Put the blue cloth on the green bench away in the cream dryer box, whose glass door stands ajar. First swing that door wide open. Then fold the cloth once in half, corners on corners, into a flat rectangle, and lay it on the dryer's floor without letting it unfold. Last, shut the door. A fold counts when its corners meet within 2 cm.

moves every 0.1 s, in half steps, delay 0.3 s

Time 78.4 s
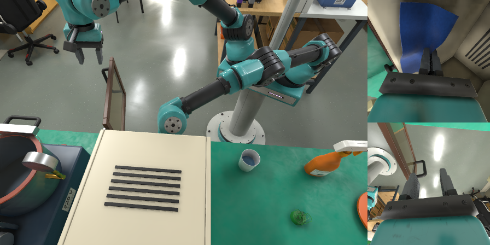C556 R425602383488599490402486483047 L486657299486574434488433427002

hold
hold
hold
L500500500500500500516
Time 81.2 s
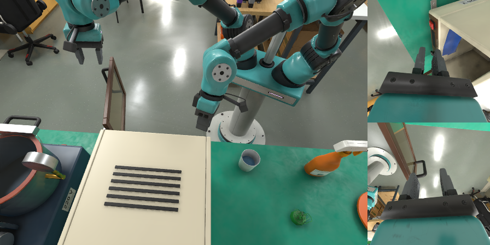C556 R425602383488599490402486483047 L523631338484592465461462416018

L594458516512504495500
L597458516511504494500
L595460517512504493500
L592460517512504493500
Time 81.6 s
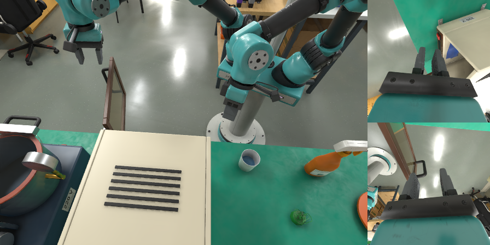C556 R425602383488599490402486483047 L544621342487596474457471415018

L585462515511504494500
L573468512509502495500
L555478509507502496500
L534484506
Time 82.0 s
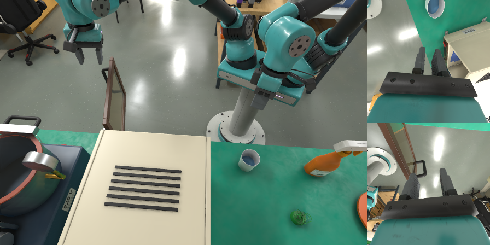C556 R425602383488599490402486483047 L564613346490598482453479414018

L514494501
hold
hold
hold
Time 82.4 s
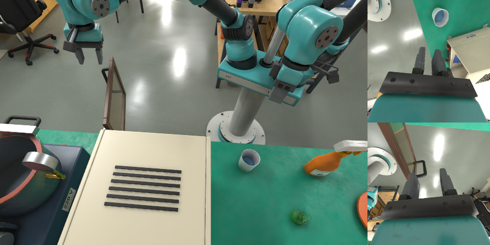C556 R425602383488599490402486483047 L572609348491598485452482414018

R509500498499506498460
R519500495497514497460
R532500492496524495460
R541500490498530494465
R548496489495534494500
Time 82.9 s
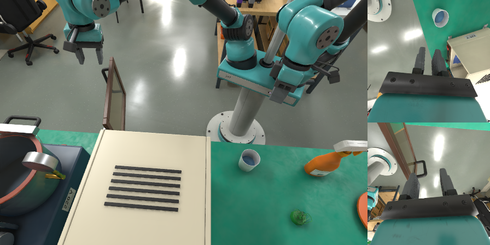C556 R427602383488599490402487487040 L572609347492598485452483414018

R549500487494536492500
R549498487494538492500
R548500486495536494500
R548498489495536494500
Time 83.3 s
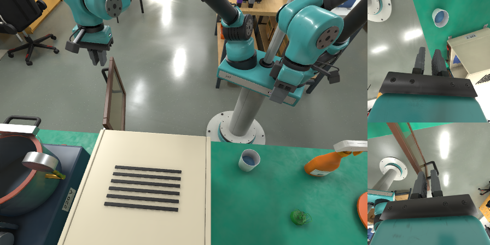C556 R436602381490599489401491511004 L572609347492599485452483414018

R549500487495536491500
R549498487495536491500
R547500487494536492500
R549500487494536492500
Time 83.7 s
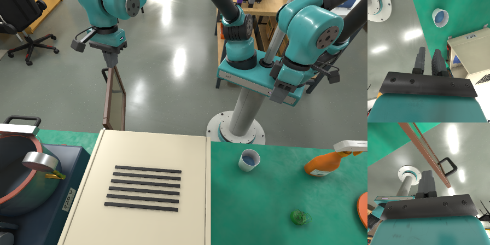C556 R447602378492599487408497538000 L572609347492599485452483414018

R547504487495536494500
R544510481495536494500
R539516481494536492500
R537522479494536492500
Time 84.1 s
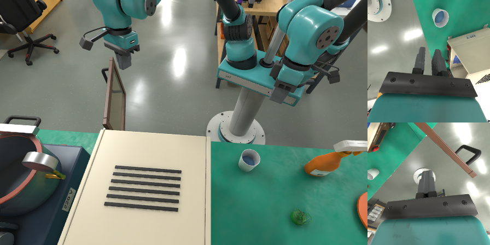C556 R458602375493599485422504562000 L572609347492599485452483414018

R533526477494534492500
R534528475494536492500
R534530475494536492500
R533530477495536494500
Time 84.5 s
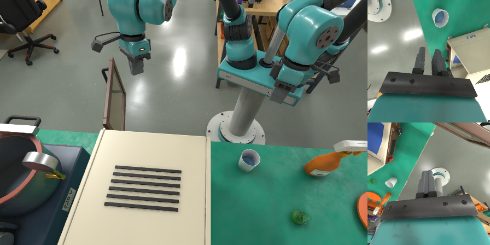C556 R466606371494598482442511581000 L572609347492598485452483414018

R533530477496536493500
R532528476494536492500
R534528475494536492500
R532528476495536494500
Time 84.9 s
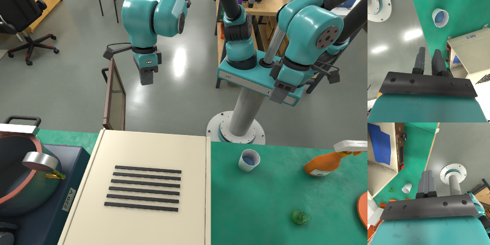C556 R474613365493598480468517593000 L572609347492598485452483414018

R532528476495536494500
R535528476494536492500
R534530475494536492500
R527536467492536494500
